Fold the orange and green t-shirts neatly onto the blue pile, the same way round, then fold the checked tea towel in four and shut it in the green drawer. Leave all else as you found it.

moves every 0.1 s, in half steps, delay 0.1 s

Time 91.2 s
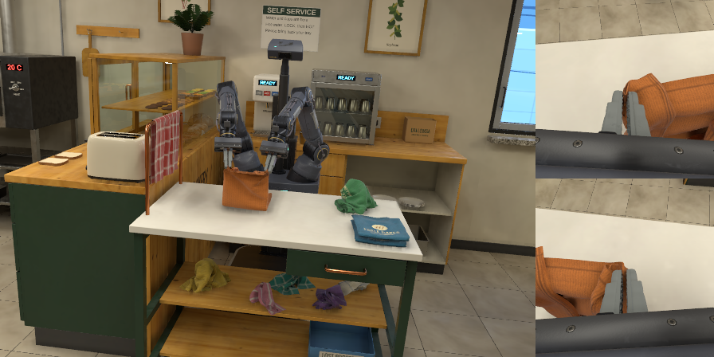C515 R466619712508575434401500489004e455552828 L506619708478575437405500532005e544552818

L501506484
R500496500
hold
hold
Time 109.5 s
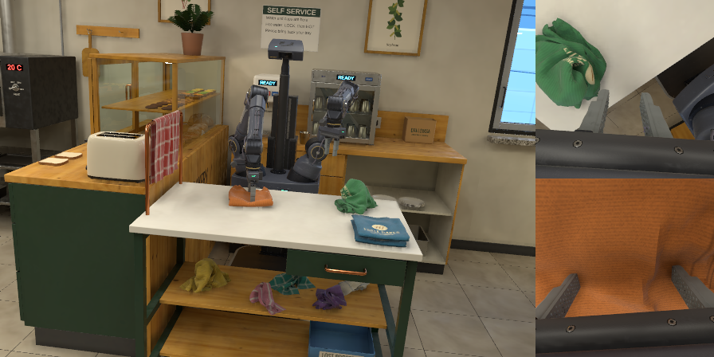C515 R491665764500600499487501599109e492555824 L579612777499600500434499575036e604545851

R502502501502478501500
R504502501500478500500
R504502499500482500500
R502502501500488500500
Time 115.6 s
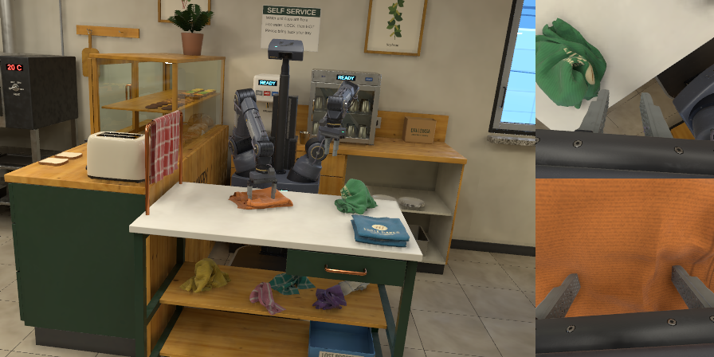C515 R502665758501600500415500448109e477559816 L579612777499600500434499575036e604545851

R504502499499470502500
R504502499500468500500
R504502499500468500500
R502502501499470502500
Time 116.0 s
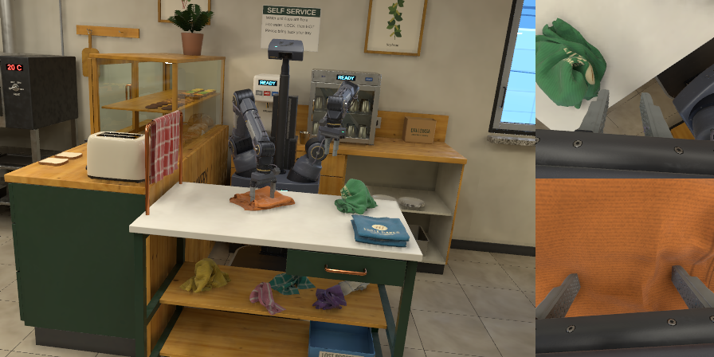C515 R504665758501600500431500428109e475560814 L579612777499600500434499575036e604545851

R502502501499468502500
R504502499500468500500
R504502499500468500500
R502502499499468502500
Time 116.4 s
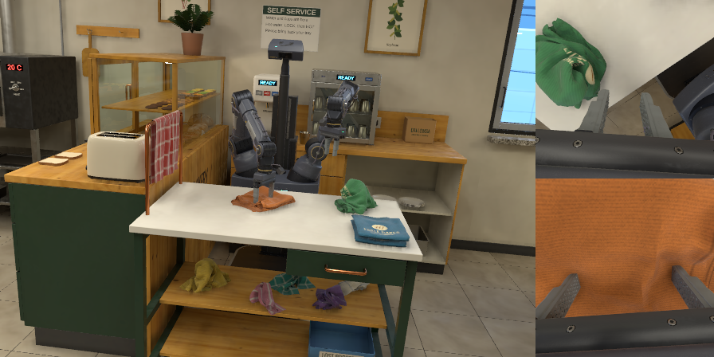C515 R505665757500600500446500416109e474560814 L579612777499600500434499575036e604545851

R504502499499468502500
R504502499500468500500
R502502499500468500500
R502502501498468499500
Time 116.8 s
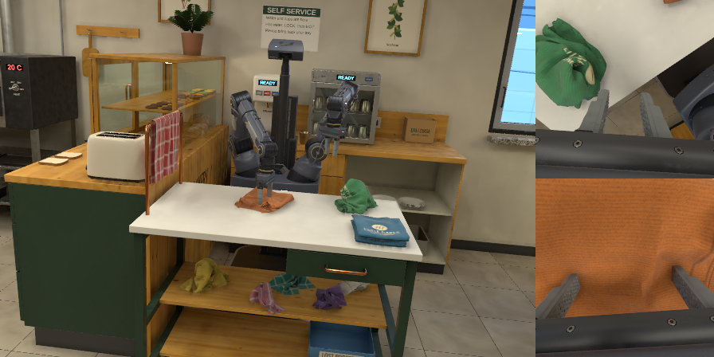C515 R506665757500600501467501405109e473562812 L579612777499600500434499575036e604545851

R504502499498470499500
R502502499499470502500
R502502499499470502500
R500502500498480499500
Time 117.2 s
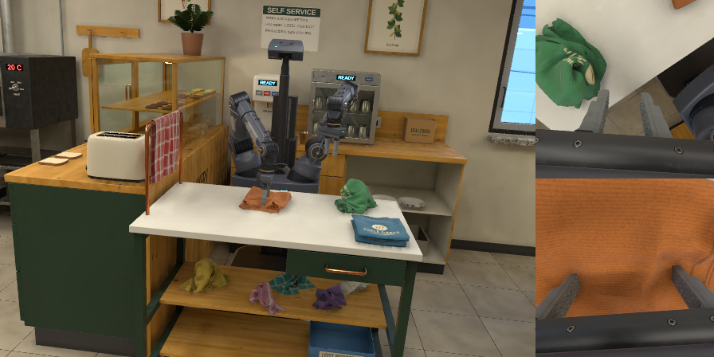C515 R507665756500600500489500401109e472563811 L579612777499600500434499575036e604545851

hold
hold
hold
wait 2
R498480501
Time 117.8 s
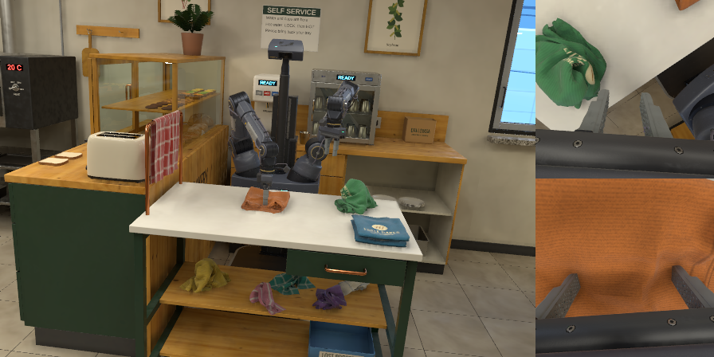C515 R507665756500600500495500400109e471563811 L579612777499600500434499575036e604545851

R498460501
R499448502
R496448499500500500483
R474452482500502500500
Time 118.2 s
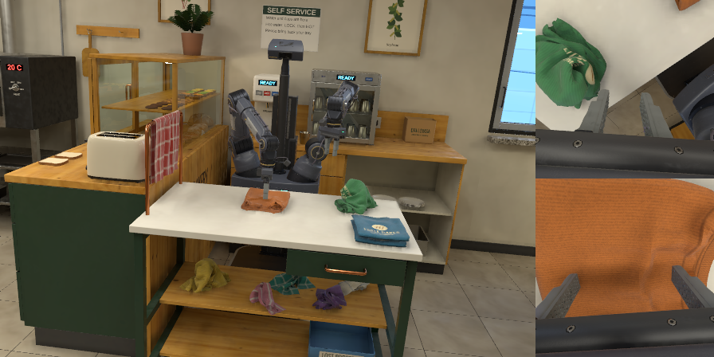C515 R507655756500600500495500400109e469560814 L579612777499600500434499575036e604545851

R452458465500506500466
R439460458500508500500
R439460458500508500460
R441458458500506500465
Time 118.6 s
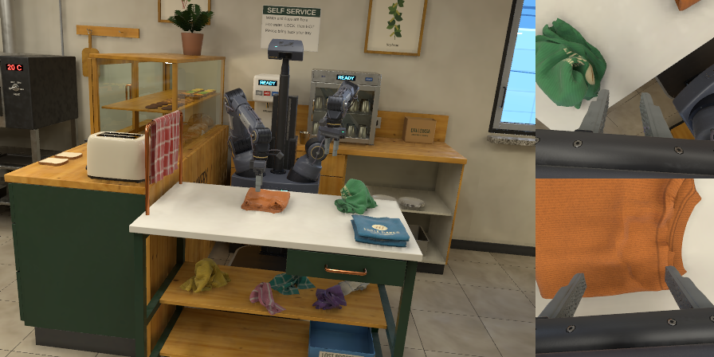C515 R497647748500600500491500400087e466560815 L579612777499600500434499575036e604545851

R441458458499506502462
R441460460499506502500
R446464464500506500500
R467476478
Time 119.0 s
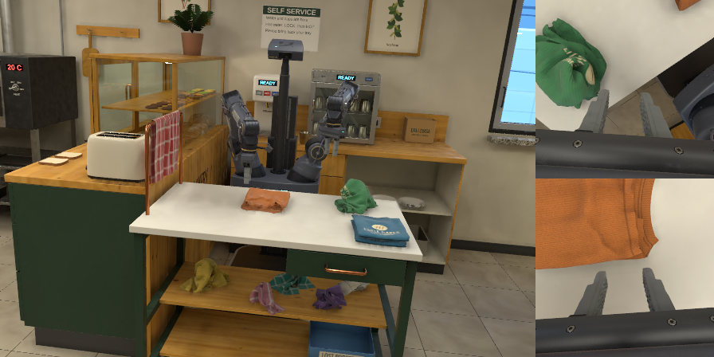C515 R484638739500600500486500401041e462562813 L579612777499600500434499575036e604545851

R490492493
hold
hold
R502506501501502498500 L479510488501510502503
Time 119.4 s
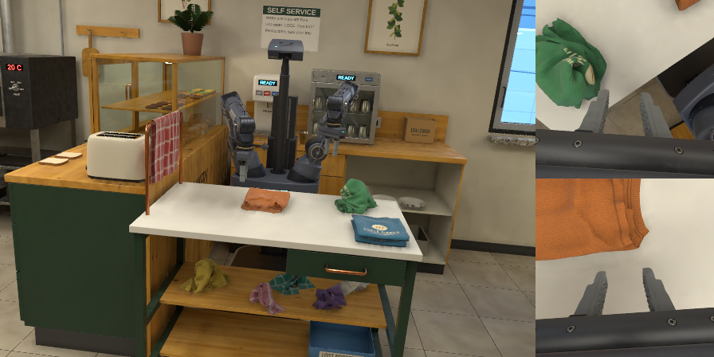C515 R481637737500600500485500401041e461563811 L579612777499600500434499575036e604545851

R504510499501502496500 L458526471501518504500e361460477
R501514498502500494503 L447532460501520504504e375476458
R504516499502500492500 L442540454502522507500e399494440
R506518500502500492505 L435544450502526509506e414506431
